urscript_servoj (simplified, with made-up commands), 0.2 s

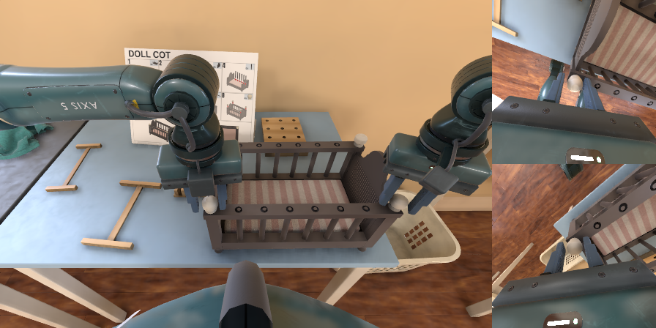R joints 113 69 -108 129 -82 88 83, 346 -269 183, 0 0 -100, 42 91 0, 35. L joints 94 29 -87 120 -85 93 -81, 343 65 184, 1 1 -100, 13 -99 -1, 35. Torso joints 321. Base. Head 0 45. Camera 111 0 512, 71 0 -71, 0 -100 0
right: servoj([1.9698, 1.2089, -1.8861, 2.2459, -1.4263, 1.5322, 1.4405])
right: rq_move(173)
left: servoj([1.6418, 0.5084, -1.5190, 2.1029, -1.4806, 1.6247, -1.4146])
left: rq_move(173)
set_torso([0.321])
set_base([0.000, 0.000, 0.0000])
set_head([-0.0005, 0.7852])

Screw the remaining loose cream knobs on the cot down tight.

right: servoj([1.9395, 1.2099, -1.8525, 2.2431, -1.4283, 1.5458, 0.9806])
left: servoj([1.6493, 0.5059, -1.5279, 2.1072, -1.4808, 1.6202, -0.9379])
set_base([0.000, 0.000, -0.0001])
